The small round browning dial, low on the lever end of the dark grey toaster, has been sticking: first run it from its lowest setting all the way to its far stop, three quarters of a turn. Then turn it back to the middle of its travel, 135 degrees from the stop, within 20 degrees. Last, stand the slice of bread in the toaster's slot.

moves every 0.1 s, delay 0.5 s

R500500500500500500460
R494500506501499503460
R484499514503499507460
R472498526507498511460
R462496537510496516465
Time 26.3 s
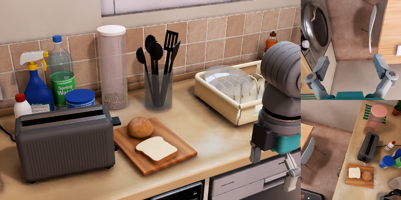C528 R550599366500600500542500409070e573550374

R457492544512494519500
R457489546514493519500
R459486546515493518500
R460482547516492517500
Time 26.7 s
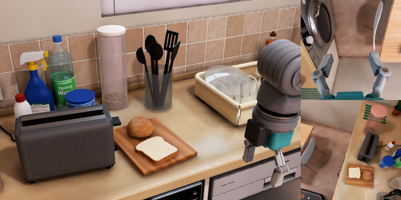C528 R543599372490599505544509411050e572550377

R462479548518491517500
R465476548519490516500
R467473548521490515500
R468470547523489515500
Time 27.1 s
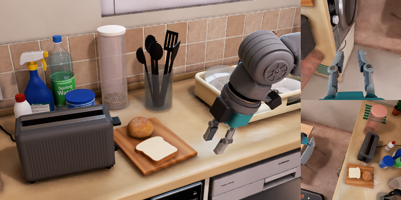C528 R522594394460589524546541421023e567550386

R469468547525488514500
R471465546527487513500
R474463544529486512500
R477463542531486510500
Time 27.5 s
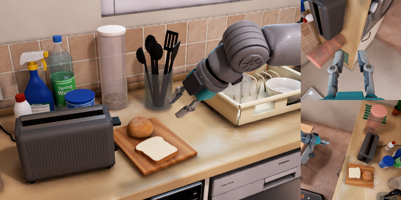C528 R507583415438568539543571445023e563550397

R480464538532486508500
R482466534533485507500
R485470530534485505500
R489474526533485503500
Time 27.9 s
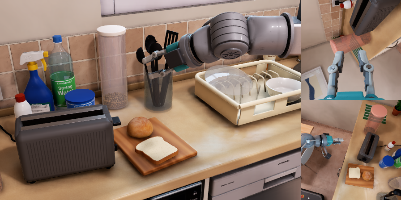C528 R495569435419538545536592487023e560550411

R492479523533485501500
R494484521533485499500
R496490519532485498500
R498496517529486497500
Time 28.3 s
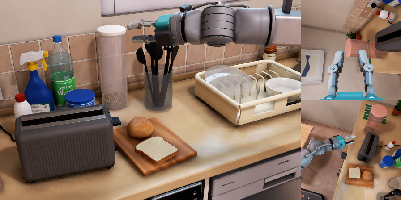C528 R488557448409513540528590533023e557550426

R501501516527487495500
R503506516529486494500
R505511517529485492500
R507513517525487492500
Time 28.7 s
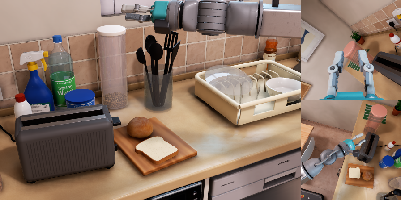C528 R485550458402499518514559580023e557550441

R508513514520489493500
R507511510515492494500
R505509507510495496500
R502505504
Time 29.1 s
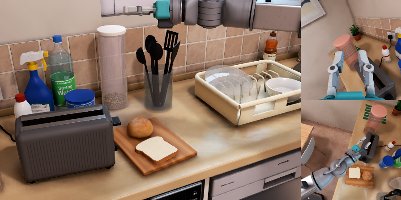C528 R487554465400506498499520598023e559550456

R500501501501499499500
hold
hold
R500501500
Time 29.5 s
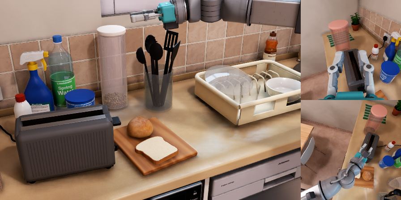C528 R489558469402515489489500599023e560550465

R500503500
R500506500e500506499
R500509500e500510499
R500512500e500513499
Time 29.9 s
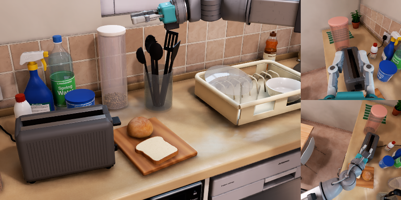C528 R489558469402516488488500599023e560550465

R500516500e500516499
R500520500e500519500
R500523500e500521500
R500525500e500522499
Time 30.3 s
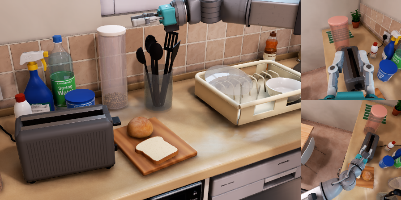C528 R489560469402516489488500599023e560553465

R500528500e500522499
R500527500e500522499
R500525500e500522499
R501525500e500522499
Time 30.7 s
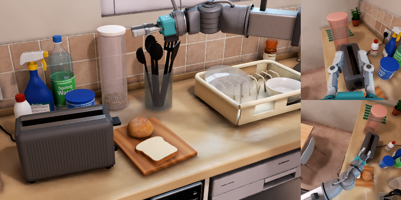C528 R489569469402516489488500599023e560561465

R501525500e500522499
R500524500e500522500
R500525500e499522500
R500526500e500522500
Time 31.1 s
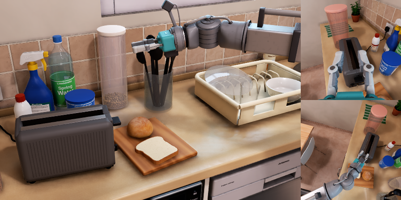C528 R489581469402517489488500599023e560571465

R500526500e500522500
R500523500e500522500
R500524500e500522500
R500525500e500522500
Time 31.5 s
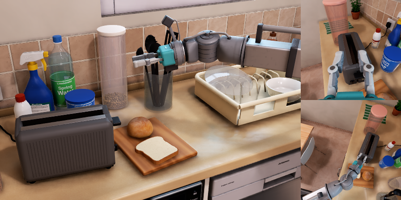C528 R489590469402517489488500599023e560581465

R500525500e500522500
R500525500e500522500
R500525500e500522500
R500525500e500522500
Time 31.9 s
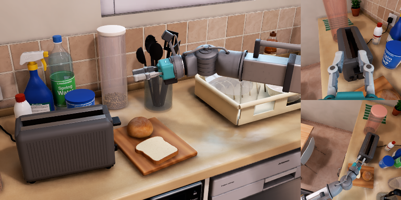C528 R489601469402517489488500599023e560591465

R500525500e500522500
R500525500e500522500
R500525500e500522500
R500524500e500522500
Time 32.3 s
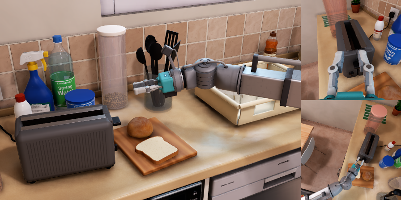C528 R489611469402517489488500599023e560601465

R500525500e500522500
R500525500e500522500
R500525500e500522500
R500524500e500522500
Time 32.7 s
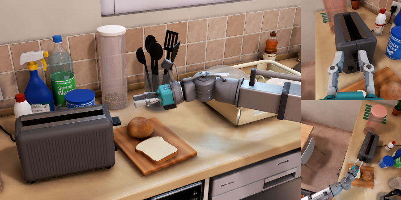C528 R489621469402517489488500599023e560611465

R500524500e500522500
R500525500e500522499
R500524500e500522499
R500523500e500522500
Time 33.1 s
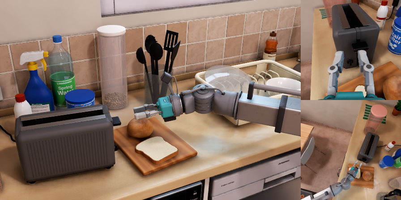C528 R489631469402517489488500599023e560621465

R500521500e501522500
R500518500e501521500
R500514500e501516500
R501509500e501510500
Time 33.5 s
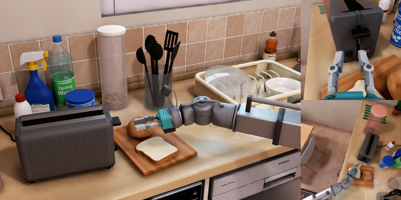C528 R489639469402517489488500599023e560631465

R501505500e500506500
R500502500
hold
R500500500
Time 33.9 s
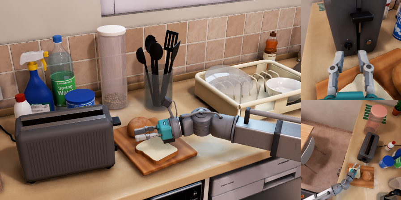C528 R489647469402515489488500599023e560640465

hold
hold
R496502499500501499500
R492504497500501498500
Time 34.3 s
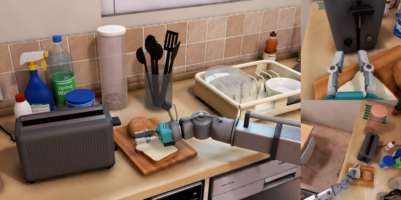C528 R489649469402515489488500599023e560641465

R487506496500501497500
R483507495501501496500
R481507495501501496500
R482507496500501496500
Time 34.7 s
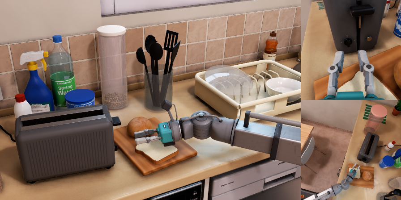C528 R488649469402517489489500599023e560641465

R485506496500501496500
R488505497
R491504498500500498500
R493502499500500498491
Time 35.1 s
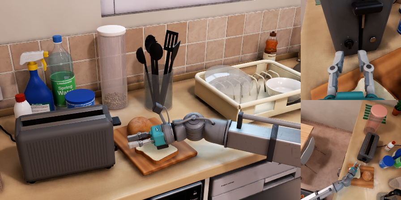C528 R482652467403522491490500600023e553641463

R495501499
R497500500500500500490
R499501500500500500500
R499501501500500500494
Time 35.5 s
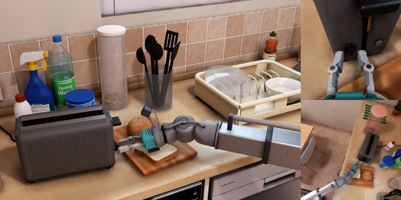C528 R476654466404526491491500600023e547642462

hold
hold
hold
R499501501499501500500
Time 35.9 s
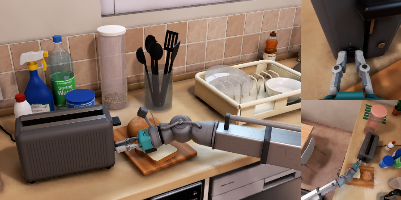C528 R475654465404527491491500600013e545641461

R499501501492503499500
R499501501483506498500
R498501501473509497500
R498501499464511497500
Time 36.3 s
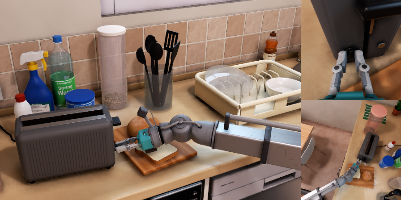C528 R475654465404527491490500600012e545641462

R498501499460512496500
R499501499460511496500
R499500500460511496500
R499500500460511496500
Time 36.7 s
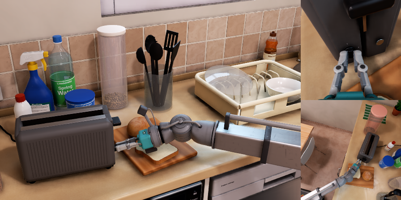C528 R475654466404527491498524597008e545641462

R499500500459512496500
R498500500461511496500
R498500500468509496500
R498500500477507497514
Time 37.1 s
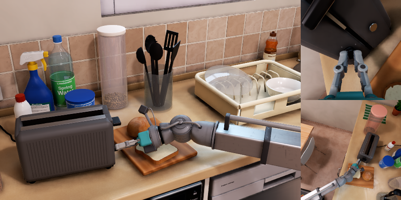C528 R475654466404527491516578560008e545641462

R499500500487504499500
hold
hold
hold
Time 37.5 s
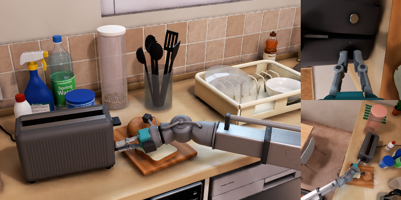C528 R475654466404527491526596511008e546641462

R501500500
hold
hold
hold
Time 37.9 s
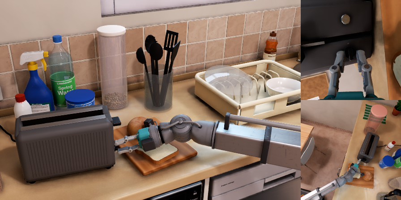C528 R475654466404527491527596503022e545641462

R501500499510497502500
R502499498522494503500
R502498497533491504500
R501498498541489504500
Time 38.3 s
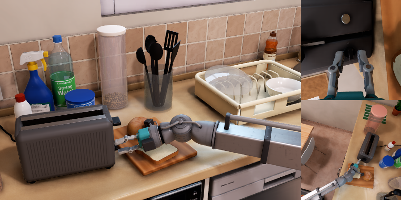C528 R475654466404527491527596503022e546641462

R501499499545488504500
R500499500546488504500
R500499500546488504500
R500499500546488504500
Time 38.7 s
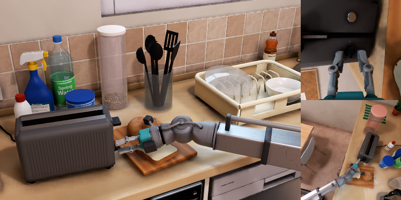C528 R476654465404526491521592533022e546642461

R500499500545488504500
R500499500545488504500
R500500500546488504500
R500500500546488504500
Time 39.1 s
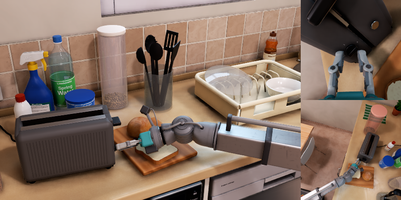C528 R476654465404526492506550587022e547642461

R500499500546488504500
R500499500546488504500
R500500500546488504500
R500500500545488503500
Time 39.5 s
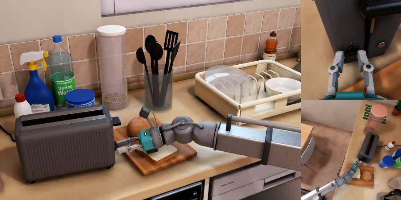C528 R476654465404525492487483598022e547642461

R499500500546487503500
R496500499547487504500
R494501499540489503492
R495502499522494501500
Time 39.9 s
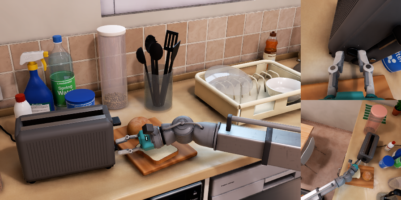C528 R476654465404525492474419553022e547642461

R496502499507498500490
R495502499
R495503499500500499492
hold
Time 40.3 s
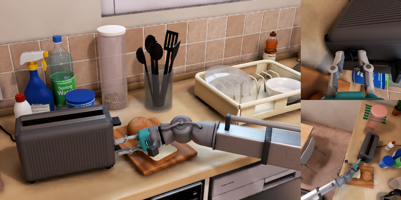C528 R475654465404526492474404496022e545641461

hold
hold
R495503499496501498500
R495503499488503498500
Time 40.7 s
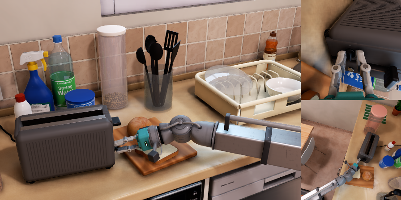C528 R475654465404526492475404489015e545641460

R495503499478505497500
R495504499467508496500
R495504499461511495500
R495504499458512494500
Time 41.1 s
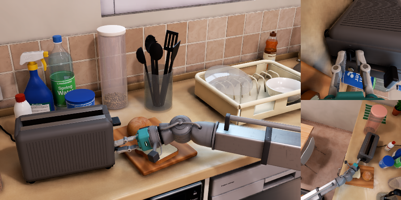C528 R475654465404526492475404491015e545641460

R494503499457511494500
R494503499458511495500
R495503499458512495500
R496503499457512495500
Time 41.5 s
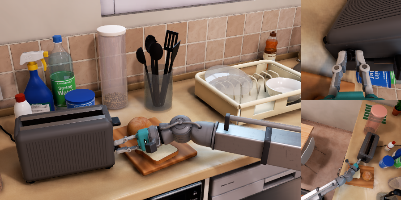C528 R475654465404525492473410536012e545642461

R496503498457511494500
R496504498457511494500
R495504497457512495500
R495504497458512495500
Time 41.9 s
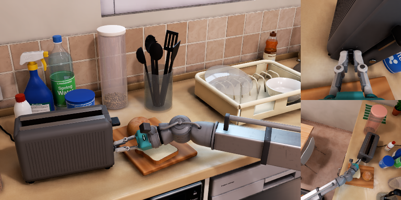C528 R474654465404526492481458589008e544641461

R496503497458512495500
R496503497457511494500
R496503497457511494500
R496503497457512495500
